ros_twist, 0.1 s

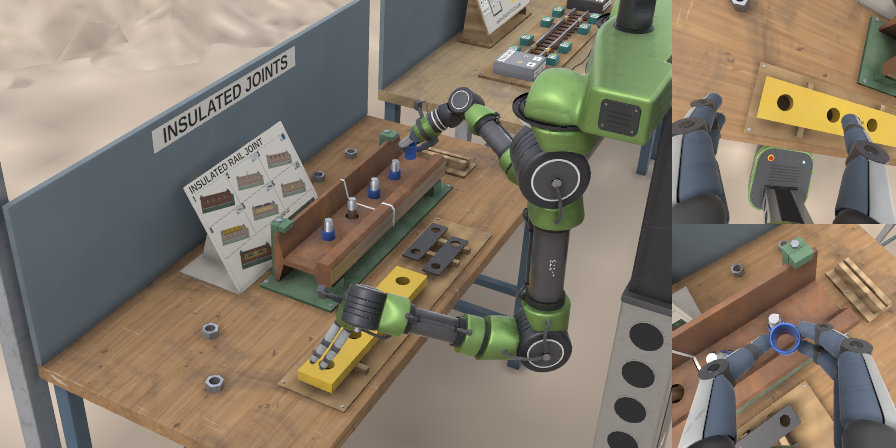R 669 -467 199, 55 -35 -76, -50 -86 3, 26, tips 0 -21 145, 12 22 147, -12 22 147. L 468 284 155, 50 -10 -86, 14 -97 20, 126, tips 0 75 145, 12 -74 147, -12 -74 147. Base. Camera -326 1613 1415, 43 -73 -54, -86 -51 0

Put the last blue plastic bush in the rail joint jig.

right_twist: {linear: {x: 0.072, y: 0.225, z: 0.014}, angular: {x: 0.00, y: -0.03, z: 0.50}}
right_gripper: {position: 0.011}
right_thumb: {thumb_x: 0.000, thumb_y: 0.000, thumb_z: 0.000}
right_index: {index_x: 0.000, index_y: 0.000, index_z: 0.000}
right_middle: {middle_x: 0.000, middle_y: 0.000, middle_z: 0.000}
left_twist: {linear: {x: 0.001, y: 0.003, z: -0.001}, angular: {x: 0.00, y: 0.00, z: 0.00}}
left_gripper: {position: 0.126}
left_thumb: {thumb_x: 0.000, thumb_y: 0.000, thumb_z: 0.000}
left_index: {index_x: 0.000, index_y: 0.000, index_z: 0.000}
left_middle: {middle_x: 0.000, middle_y: 0.000, middle_z: 0.000}
cmd_vel: {linear: {x: 0.000, y: 0.000}, angular: {z: 0.00}}
